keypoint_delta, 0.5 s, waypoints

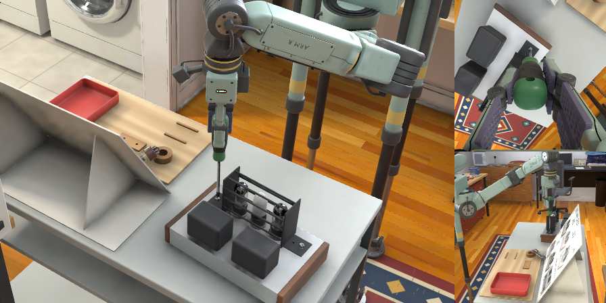R 22 810 1001, 0 100 0, 2 0 100, 31. Base. Camera 1037, 3 65 76, 100 -4 0

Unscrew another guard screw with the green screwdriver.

R502500502464499537534499464 B500500500
